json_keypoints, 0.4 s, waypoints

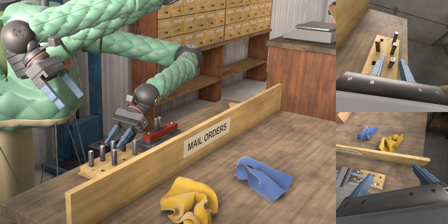R 344 -631 283, 66 -10 -74, -12 -99 3, 110. L 412 -411 67, -41 -71 -58, -86 50 0, 40. Base. Camera 710 -1786 653, -9 94 -32, 100 10 2
{"right": {"points": [264.2, -618.3, 372.6, 351.1, -566.1, 281.3, 336.0, -695.1, 285.5]}, "left": {"points": [461.0, -326.1, 136.8, 385.8, -395.7, 67.4, 437.7, -425.9, 67.5]}, "base": [0.0, 0.0, 0.000]}

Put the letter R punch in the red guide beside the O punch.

{"right": {"points": [264.2, -618.5, 372.5, 351.1, -566.2, 281.2, 336.0, -695.2, 285.4]}, "left": {"points": [461.4, -326.8, 137.1, 401.6, -405.2, 67.6, 422.8, -417.6, 67.7]}}
